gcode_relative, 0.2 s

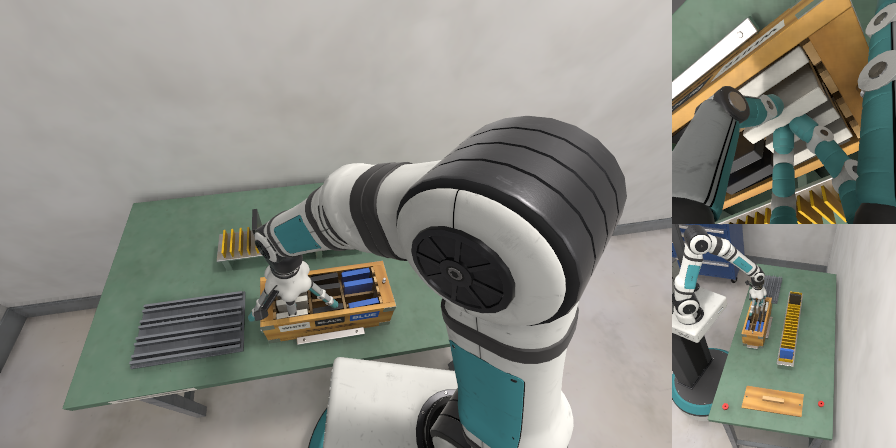R 310 339 136, -2 3 -100, 96 29 -1, 10, tips 0 -14 146, 95 -31 143, 7 10 146, -8 10 146, -99 -32 140. Base. Camera 16 198 826, 61 7 -79, 12 -99 0

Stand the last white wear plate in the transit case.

G91 G1 X0.0 Y0.0 Z0.0 A0.0 B0.0 C0.0 S9.0
M100 (thumb) 0.0 -12.6 6.6
M100 (index) -2.9 1.2 2.7
M100 (middle) 1.5 9.9 4.9
M100 (ring) -1.6 8.9 4.5
